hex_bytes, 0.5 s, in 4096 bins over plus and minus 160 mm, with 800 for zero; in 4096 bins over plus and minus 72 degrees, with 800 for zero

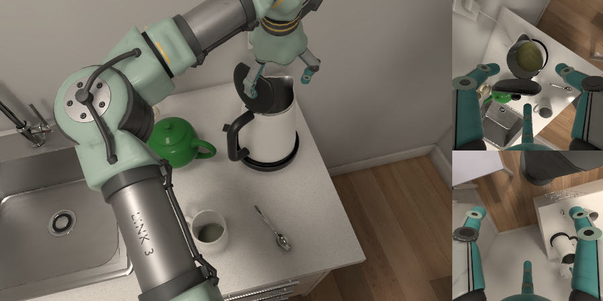R 347 321 99, 0 100 0, -84 0 54, 142, tips 0 -82 147, 71 41 147, -71 41 147. L 63 464 462, 3 97 25, 96 5 -29, 103, tips 0 59 146, 51 -30 147, -51 -30 147. Camera 790, -6 85 52, 100 7 0

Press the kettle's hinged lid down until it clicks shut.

8008008008008008000008008008008008008008008008008D688884F800800800465800800800800800800800800800
